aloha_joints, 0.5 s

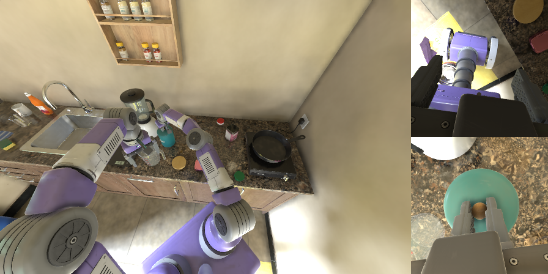R joints 15 68 37 40 122 -60 -171, 718 -227 164, 38 2 -92, 6 -100 0, 20. L joints -39 32 -4 80 -14 80 39, 428 -38 360, 0 0 -100, 0 -100 0, 94. Torso joints 351. Camera 29 -48 874, 49 -39 -78, -63 -78 0
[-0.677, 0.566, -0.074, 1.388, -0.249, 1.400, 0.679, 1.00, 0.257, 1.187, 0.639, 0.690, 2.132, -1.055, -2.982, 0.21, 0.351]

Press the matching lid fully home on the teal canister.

[-0.677, 0.566, -0.074, 1.388, -0.249, 1.399, 0.679, 1.00, 0.246, 1.190, 0.643, 0.663, 2.137, -1.084, -2.995, 0.44, 0.351]
